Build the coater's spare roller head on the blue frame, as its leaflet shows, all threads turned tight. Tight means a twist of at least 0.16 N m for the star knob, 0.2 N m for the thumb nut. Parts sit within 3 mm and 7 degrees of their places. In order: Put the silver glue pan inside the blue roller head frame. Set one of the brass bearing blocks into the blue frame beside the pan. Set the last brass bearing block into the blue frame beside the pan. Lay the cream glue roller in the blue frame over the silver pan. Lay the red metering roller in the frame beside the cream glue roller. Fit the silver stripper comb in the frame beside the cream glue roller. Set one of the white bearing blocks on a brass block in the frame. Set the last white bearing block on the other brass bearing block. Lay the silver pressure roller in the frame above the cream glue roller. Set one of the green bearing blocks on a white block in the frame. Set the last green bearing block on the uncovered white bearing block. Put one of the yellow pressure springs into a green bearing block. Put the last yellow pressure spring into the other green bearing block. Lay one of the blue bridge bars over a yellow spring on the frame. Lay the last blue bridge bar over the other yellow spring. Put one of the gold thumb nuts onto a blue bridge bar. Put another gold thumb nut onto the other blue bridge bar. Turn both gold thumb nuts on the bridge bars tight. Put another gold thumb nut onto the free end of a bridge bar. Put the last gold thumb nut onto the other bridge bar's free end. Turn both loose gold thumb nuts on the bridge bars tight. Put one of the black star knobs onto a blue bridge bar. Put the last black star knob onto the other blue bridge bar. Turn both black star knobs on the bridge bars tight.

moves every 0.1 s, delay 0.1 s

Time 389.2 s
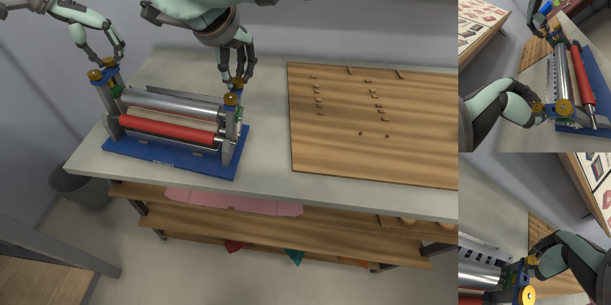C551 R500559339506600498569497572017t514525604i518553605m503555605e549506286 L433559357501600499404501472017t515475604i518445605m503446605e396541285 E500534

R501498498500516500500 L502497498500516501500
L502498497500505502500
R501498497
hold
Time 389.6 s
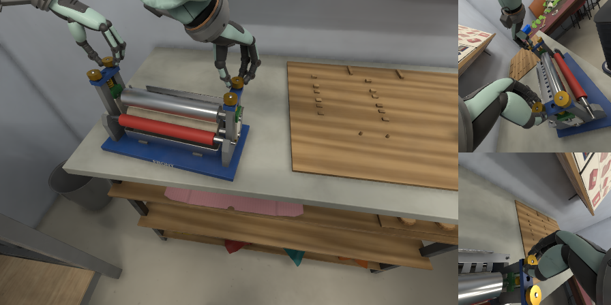C551 R500559339506600497583497556017t513525604i518554605m503555605e539505283 L433559357501600500400501493017t514476604i518446605m503447605e405539289 E500534

hold
hold
R501498497500497501500t500506499i500496499m500497499 L501497498500498500500t499494499i500504499m500502500
R501498497500494501500t499500500i500499500m500499500 L501497498500494500500t501500500i500501500m500501500
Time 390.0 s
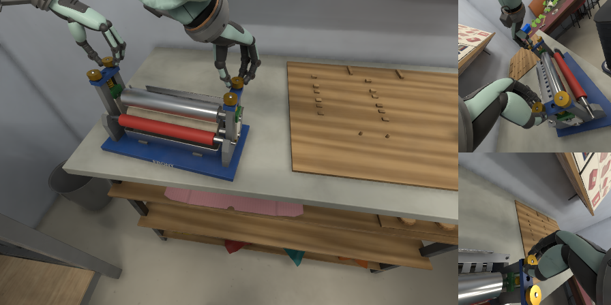C551 R500559339506600497582497557017t513525604i518554605m503555605e539505283 L433559357501600500400501492017t514476604i518446605m503447605e405539289 E500534

R501498497500485500500t500499500i500501500m500501500 L501497498500486500500t500501500i500499500m500499500
R501498497500475500500t500499500i500502500m500502500 L501497498500476500500t500501500i500498500m500498500
R501497497500462500500t499498500i500502500m500503500e542514513 L501496498500463500500t500502500i500498500m500497500
R501497497499452501500t499497500i500502500m500503500 L502496498500453500500t500502500i500497500m500497500
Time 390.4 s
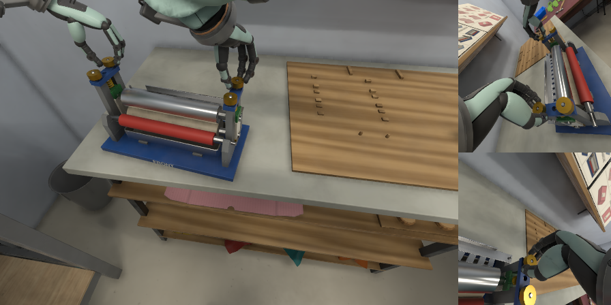C551 R500559338506600499563497578021t514523604i518557606m503557605e546505285 L433559357501600499407500464021t514478604i518444605m503445605e398541286 E500534

R501497498499449501500t499496500i500503500m500504500 L503497498501449500500t500503500i500497500m500497500
R501497499500449501500 L502497499501449500500m500496500
R502498498500449501500m500501500 L501497500500449499500t499502500i499498500
R502498498500448501500t500498500 L502498500500449499500
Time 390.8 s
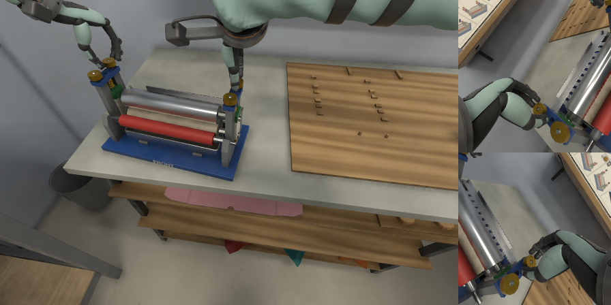C551 R499558338506600503490498600028t513520604i518560606m503561605e568516290 L433559358500600500458500409027t514481604i518441605m503441605e387538277 E500534

R502499499500448501500m501500500 L501498499500449500500t499501500m501499500
R502499499500448501500i499501500 L501498499500448500500i500499500
R502499499500448501500 L501499500500448500500
R502500499500449501500 L501499500500448500500
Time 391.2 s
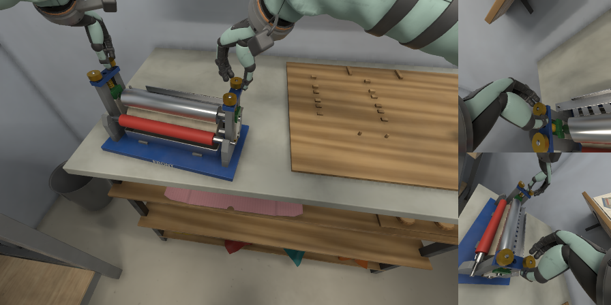C551 R499558338502600506422498563030t513518604i518560606m504560605e581531291 L433559358501600500535500406029t513482604i518440605m503440605e390530279 E500534

R501501499500449501500 L500499500500448501500t500501500
R501501499500450500500 L500500499500450501500
R501500499500458500500 L500499498500459501500
R500499498500469501500 L500498498500469500500
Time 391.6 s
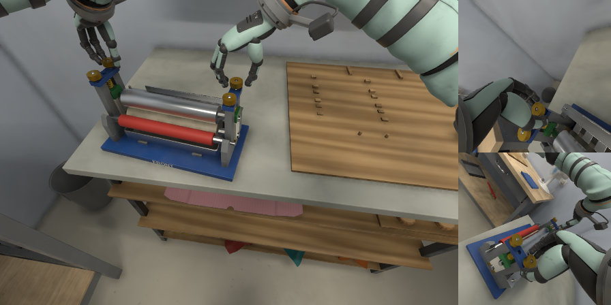C551 R500559338497600505400497493030t513518604i517561606m504561605e576541294 L433559358500600501590501456030t513482604i518439605m504440605e406522286 E500534

R499499498500483500500 L500498498500483500500
hold
R500498498 L500498498500499500500
R501498498501500500500
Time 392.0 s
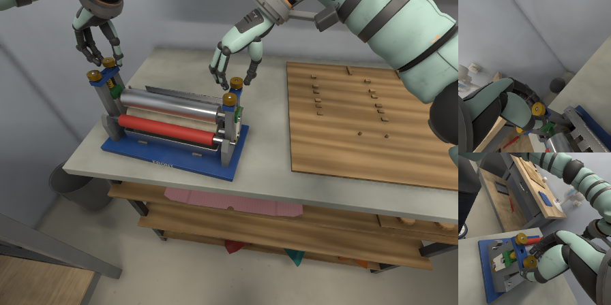C551 R500559338496600504404497471030t513518604i517561606m504561605e570542296 L432559358499600501597501476030t513482604i518439605m504440605e415518288 E500534

hold
hold
R500499499500501500500t500503500i500496500m500498500 L501499498500501500500t500497500i500503500m500503500
R500498499500503500500t500505500i500494500m500492500 L501499498500503500500t500492500i500508500m500505500
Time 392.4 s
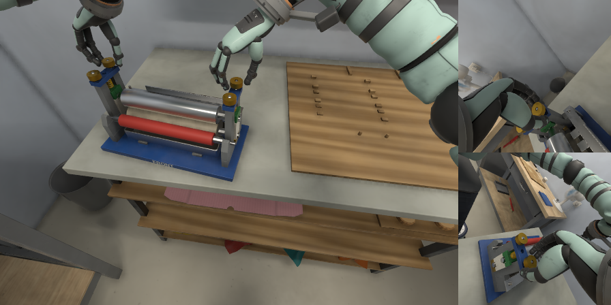C551 R500559338496600504404497471030t513518604i517561606m504561605e570542296 L433559358500600501597501477030t513482604i518439605m504440605e415518288 E500534

R500498498500506500500i500494500m500493500 L500498498500505500500t500490500m500505500
R500498498500509500500t500504500i500494500 L500498498500509500500t500496500m500505500
R500499498500518500500t499500500i500498500m499500500 L501498498500519500500t500501500i500501500m500505500
R500499498500529500500t501505499i500497499m500499499 L500498498500529500500t500498499i500503499m500501499
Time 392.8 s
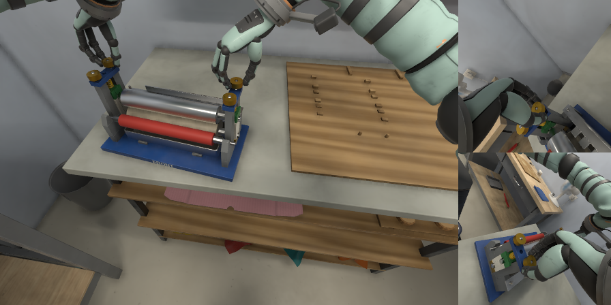C551 R500559338496600505401497483020t513522605i517555606m504555605e572542296 L433559358500600501594501465020t513477605i518445606m504444606e412519288 E500534

R500499498500539500500t502509498i500495498m500498499 L501499498500539500500t500492498i500506498m500501499
R500498499500546500500t503514496i500492497m500496498 L501499498500546500500t500488497i500508498m500501499
R499498499500549500500 L501498498500549500500m500503499
R499498499500549500500t501512497i499492498m500494499 L500498498500549500500t500488497i499509498
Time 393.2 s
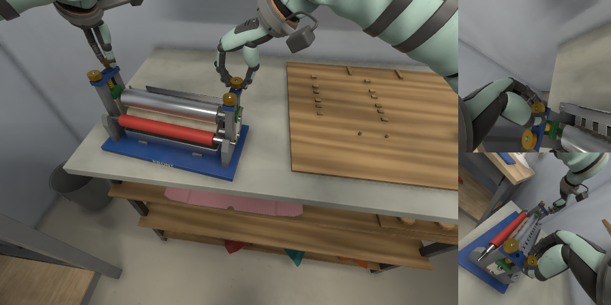C551 R500559338501600506410498544017t513524604i518553605m503555605e581538293 L433560358500600500556501417018t513476604i518445605m503445605e398526283 E500534

R500498500500549500500m500494499 L500498498500550499500t500487496i499509497m500504498
R500498500500550501500 L500498498500550499500i499509497
R500498500500550501500 L500498498500549500500
R501498500500550500500 L500498498500549500500
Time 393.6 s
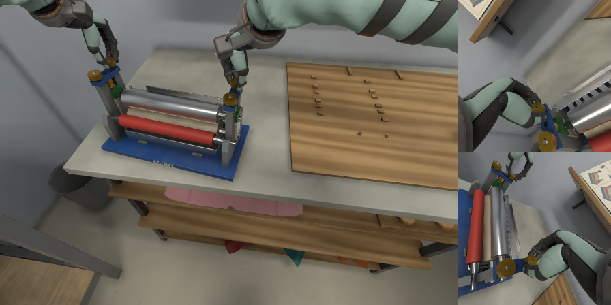C551 R499560338504600504465498594017t513525604i517553605m503554606e579524290 L433560357500600500483500401017t513475604i518446605m503445605e387535277 E500534

R501498500500550499500 L500498499500550499500
R501498499500550500500t500510497m501495498 L500498499500550499500
R501498499501550500500t500512496 L500498499499550500500
R502498499500549500500 L501498499499549500500
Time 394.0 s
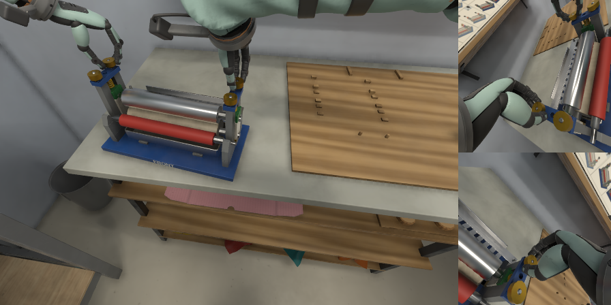C551 R499560339506600500539498592017t514524604i517553605m503554606e561510288 L433560357501600500420501440017t515475604i518445605m503445604e389541279 E500534

R501498498500541500500 L502498498500541500500
R501498498500530500500 L502498498500530500500
R501498497500516500500 L502498498500517500500
R501498497500505500500 Lt497488497i499511497
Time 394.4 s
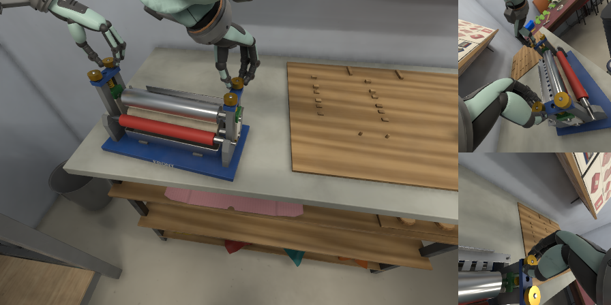C551 R500559339506600497581497558017t513524604i517553605m504554605e541505284 L433560357502600500401502490017t515475604i518445605m503445604e403540289 E500534

hold
hold
R500498497499498501500t500506499i500496499m500497499 L502498498499498501500t499494499i500505499m500502500
R500498497499494501500t499500500i500499500m500499500 L502498498499495501500t501500500i501500500m500501500
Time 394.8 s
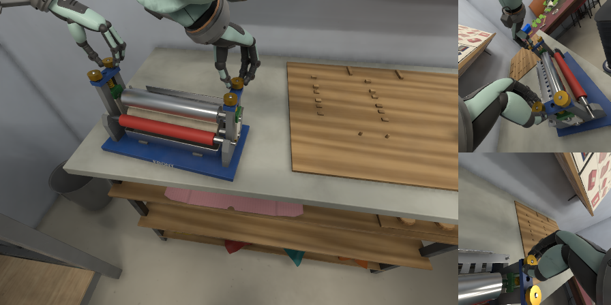C551 R500559339506600498582496557017t514524604i517553605m504554605e539505284 L432560357501600500400501492018t514475605i518445606m503445604e404540289 E500534

R501498497499485501500t500499500i500501500m500501500 L502497498500486500500t501501500i500499500m500499500
R500498497499475501500t500499500i500502500m500502500 L502497498500475500500t500501500i500498500m500498500
R500497497499463501500t499498500i500502500m500503500e540514513 L502497498499463500500t500502500i499498500m500497500
R500497497499453501500t499498500i500502500m500503500 L503496498499453500500i500497500m500497500
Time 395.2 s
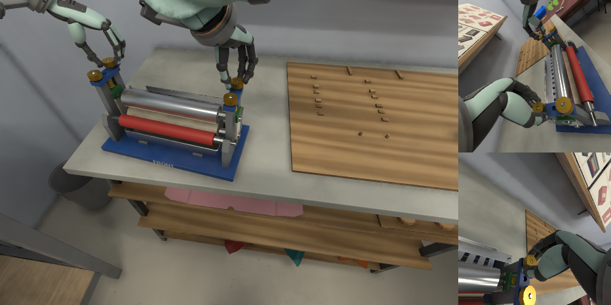C551 R500559339506600499562497578021t514522604i518556606m503556606e546505285 L433559357500600500407500463021t515477605i518443606m503444605e398541286 E500534

R501497497500449501500t499495500i500505499m500506499 L503497499500449500500t500504500i500496500m500496500
R501498498500449501500t499497500i500505499 L502497499501449499500i500496500m500498500
R501498498500449500500t499497500i500504500m500503500 L502497499501449499500t499503499m500498500
R502498498500448500500i500501500 L502498500500449499500i500499499
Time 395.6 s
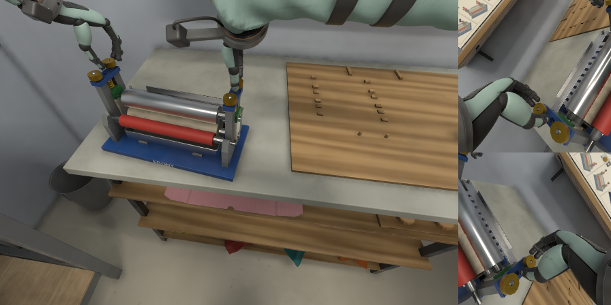C551 R499558338506600503490497600030t513519604i518561605m503562605e569516290 L433559358500600500459500409028t515481605i518439606m503440605e387539277 E500534

R502499499499448501500m500499500 L501498500500449500500t498501500
R502500499499449501500 L501498500500449500500
R502500499499449501500 L501499500500448500500
R502500499499448501500 L500500499500448500500
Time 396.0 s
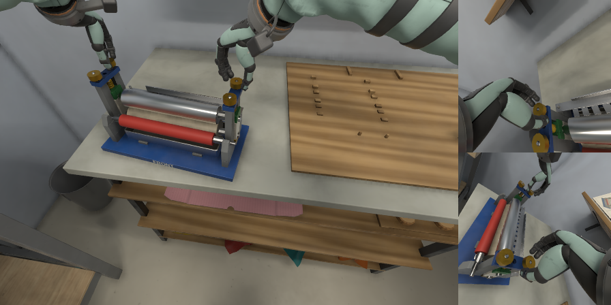C551 R499558338503600506423498564031t513518604i518561605m503561605e581531291 L433559358501600501535500406030t513482605i518439605m503440605e390531279 E500534

R501501498499448501500 L500500499500448501500
R501501499500450501500 L500499499499450501500
R501501499500458501500 L500498499500458501500
R500500498500469500500 L500498498500468500500
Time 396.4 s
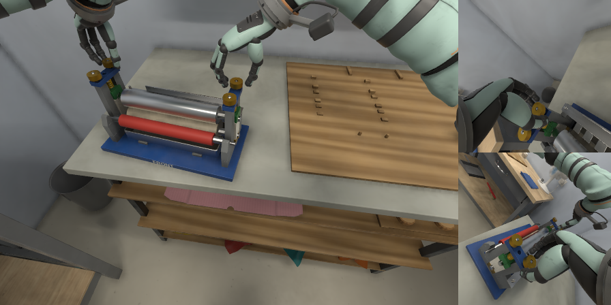C551 R500559338497600505400497493031t513518604i518561605m503561605e576541294 L432559358500600501590501456030t513482605i518439605m503440605e406522286 E500534

R499499498501483500500 L500498498500483500500
hold
hold
L501498498500500500500
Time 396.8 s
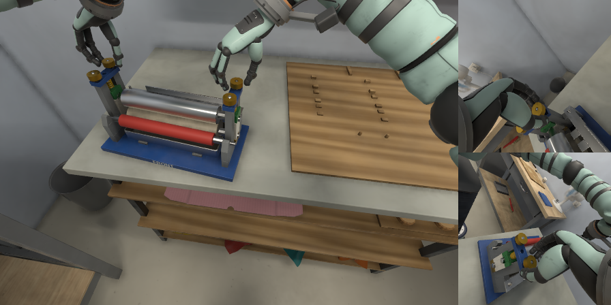C551 R500559338495600504404497471031t513518604i518561605m503561605e570542296 L432559358499600501597501476030t513482605i518439605m503440605e415519289 E500534

R501498499
hold
hold
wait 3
R500499498500501500500t500505500i500495500m500495500 L501498498500501500500t500494500i500504500m500505500
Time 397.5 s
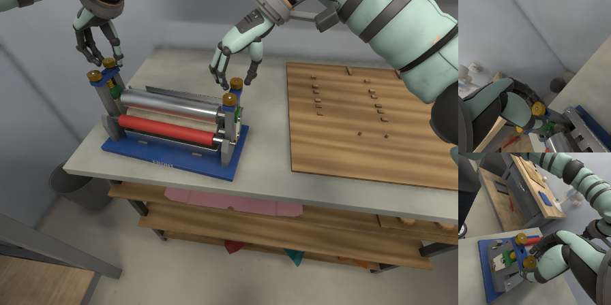C551 R500559338495600504404497471031t513518604i518561605m503561605e570542296 L433559358499600501597501476030t513482605i518439605m503440605e415519289 E500534

R500499498500502500500t500510500i500490500m500490500 L501498498500502500500i500510500m500510500
R501498499500505500500t500504500i500498500m500499500 L500499498500505500500i500510501m500505501
R500498499500510500500t500499500i500499500m500499500 L500499498500510500500t500495500i500504500m501500500
R500499498500519500500t500503499i500498499m500499499 L501498498500519500500t500499500m501501500
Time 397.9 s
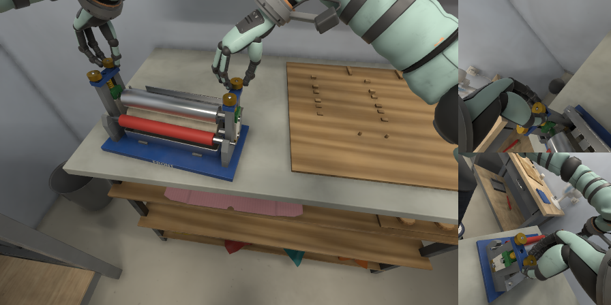C551 R500559338496600505403497477021t513522605i518556605m503556605e571542296 L433559358499600501596501471020t513477605i518445606m503445606e414519288 E500534

R500499498500528500500t501509498i500493499m500495499 L501499498500528500500t500495498i499504498m501504498
R500498498500538500500t501514497i500490498m500494499 L501498497500538500500t500490497i499507498m500506499
R499498498500546500500t502514496 L501498497500546499500t500489496i499508497m500505498
R499498498500549500500t502514496i499491497 L500498497500549499500i500509497m500506498
